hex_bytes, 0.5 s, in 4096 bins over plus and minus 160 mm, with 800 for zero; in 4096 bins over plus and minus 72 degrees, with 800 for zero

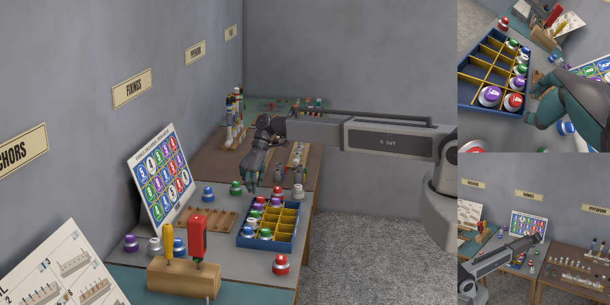R 90 749 1573, 1 100 0, -54 0 -84, 37, tips 15 21 122, 24 73 123, 7 73 123, -8 31 75, -18 31 67. Base. Camera 1639, 0 36 93, 100 1 0

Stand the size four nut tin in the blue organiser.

4218E87FD8087FCC439AD8008008008008008008008008007F480A8227FA80780C800800800
